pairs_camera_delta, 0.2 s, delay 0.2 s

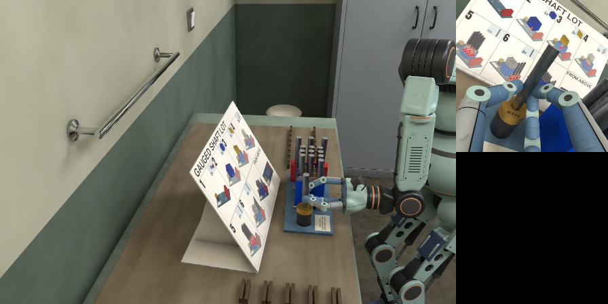R 211 112 1137, -99 -4 16, 16 -48 86, 8, tips 0 -22 146, 5 4 145, -6 4 145. Base. Camera 750, -3 -88 -47

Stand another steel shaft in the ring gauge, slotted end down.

position x=+0 y=-2 z=-1 rotation rx=-0.1 ry=+0.0 rz=+0.0 grip=+29 thumb thumb_x=+0 thumb_y=-13 thumb_z=+0 index index_x=+16 index_y=+9 index_z=+1 middle middle_x=-16 middle_y=+9 middle_z=+1 | base forward=+0 left=+0 turn_left=+0.0
